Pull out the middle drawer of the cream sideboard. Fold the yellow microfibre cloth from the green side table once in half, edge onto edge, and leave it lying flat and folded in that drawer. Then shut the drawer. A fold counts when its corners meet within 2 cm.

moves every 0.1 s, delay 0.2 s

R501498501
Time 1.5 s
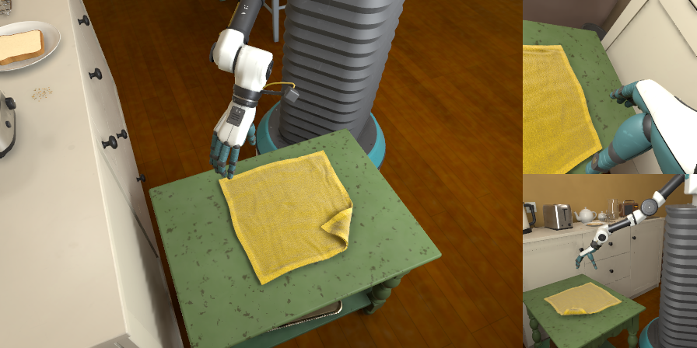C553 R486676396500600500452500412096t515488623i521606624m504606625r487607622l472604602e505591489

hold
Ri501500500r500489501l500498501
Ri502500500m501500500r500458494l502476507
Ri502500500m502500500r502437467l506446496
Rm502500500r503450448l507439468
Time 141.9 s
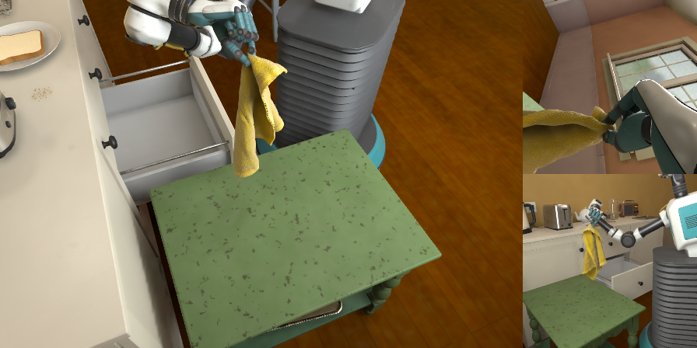C553 R498613405552567447585454526000t508535624i517548625m506545563r490543556l478542551e478641469

R529499480508498492500
R528499481508498493500
R527498481507498494500
R527498481507499495500
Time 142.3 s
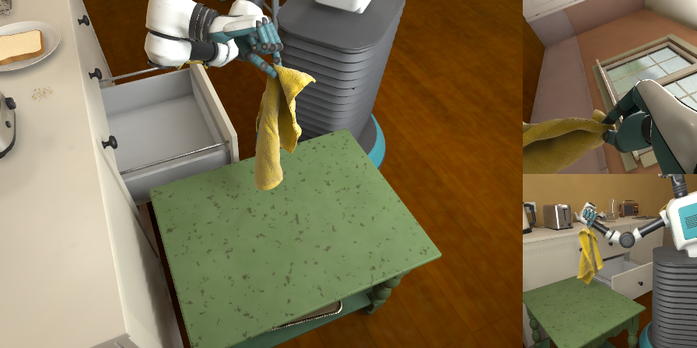C553 R510613397561566456578442523000t508535624i517548625m506545563r490543556l478542551e486639464

R527499482508499496500
R527499482508499496500
R528499482507500497500
R528500482507500497500
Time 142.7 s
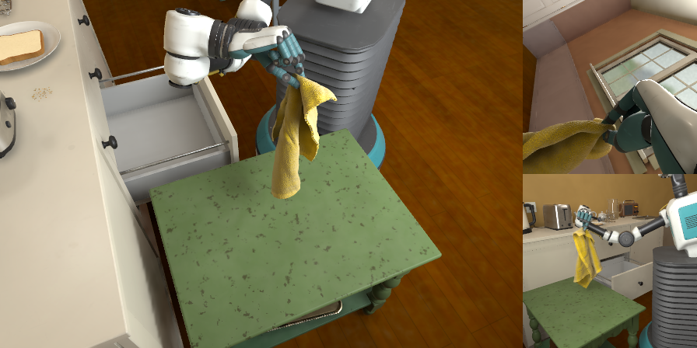C553 R520613390566566465574435518000t508535624i517548625m506545563r490543556l478542551e493635459

R527500483508500498500
R526500483508500498500
R525499485507501499500
R522499487506501499500
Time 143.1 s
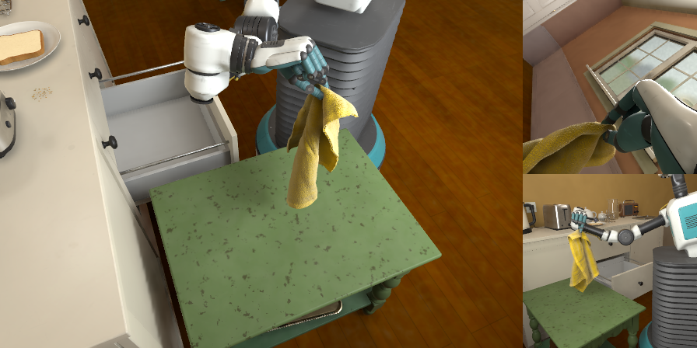C553 R530613383569567472571431511000t507535624i517548625m506545563r490543556l478542551e498630456

R519499489505501499500
R516499490504500499500
R514499492503500500500
R511499494503501500500
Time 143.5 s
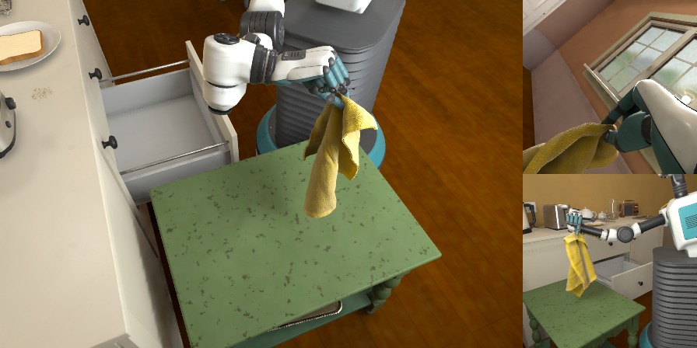C553 R538613378570568477570429505000t507535624i517548625m506545563r490543556l478542551e501626453

R508499497
R506499498
hold
hold
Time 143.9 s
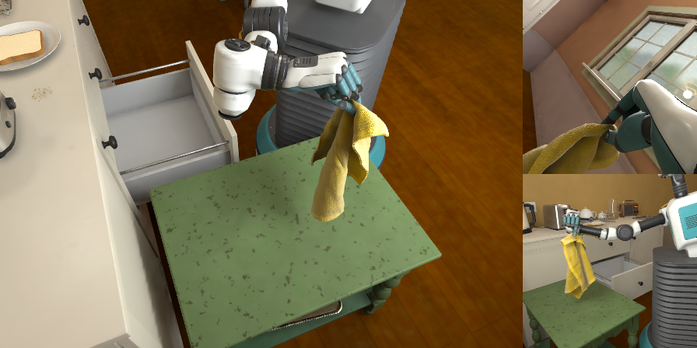C553 R542614375570568479570429502000t507535624i517548625m506545563r490543556l478542551e503624453

hold
hold
hold
R501499502
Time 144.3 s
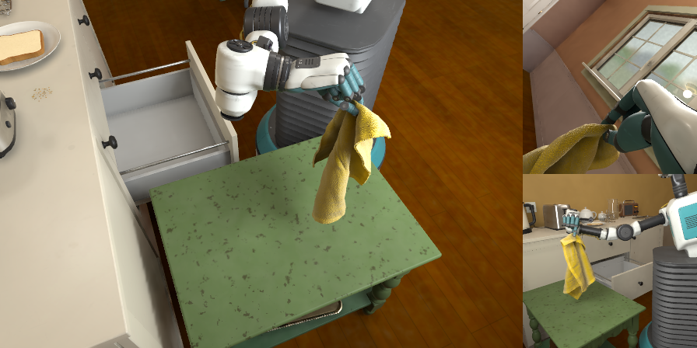C553 R542614375570568479570429502000t507535624i517548625m506545563r490543556l478542551e503624453

hold
R501499502
hold
hold
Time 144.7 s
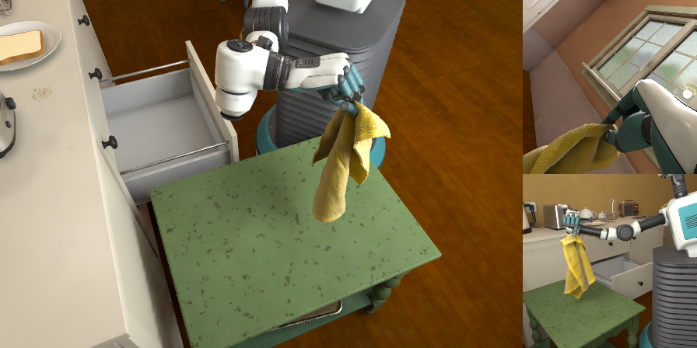C553 R542614375570568479570429502000t507535624i517548625m506545563r490543556l478542551e503624453

hold
hold
hold
hold
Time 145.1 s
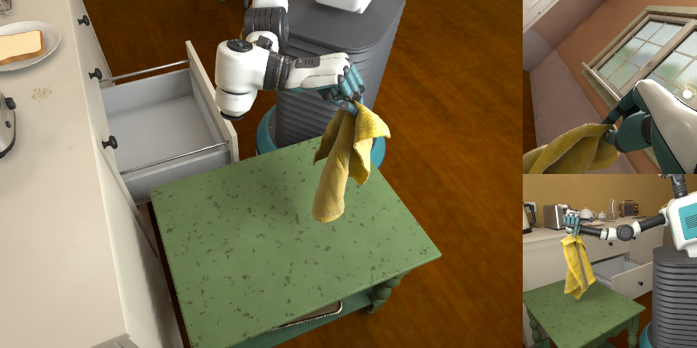C553 R542614375570568479570429502000t507535624i517548625m506545563r490543556l478542551e503625453

R499498500
R497498500500501501500
R494498498499502502500
R491498497497502502500
R487499495496503502500
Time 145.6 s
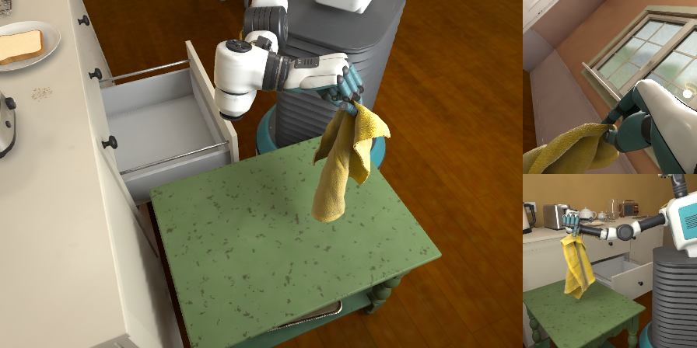C553 R541614375569569478571429501000t507535624i517548625m506545563r490543556l478542551e502624453

R483499493495505503500
R479499492495506504500
R476498491494506505500
R473499489494507505500
